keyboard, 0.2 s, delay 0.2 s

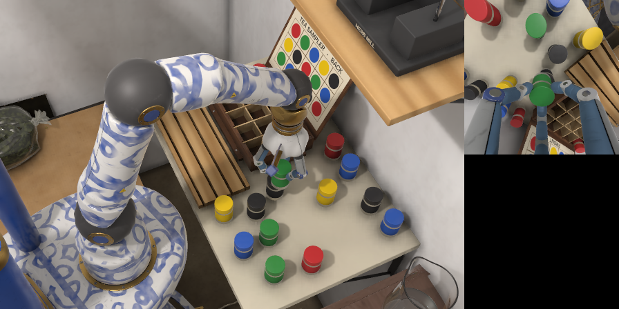R 116 1062 712, 1 100 0, -64 1 77, 34, tips 0 -24 145, 22 13 145, -22 13 146. Base. Camera 2054, 1 82 57, 100 -1 0

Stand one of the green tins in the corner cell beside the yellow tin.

> a18 f1 w41 x15
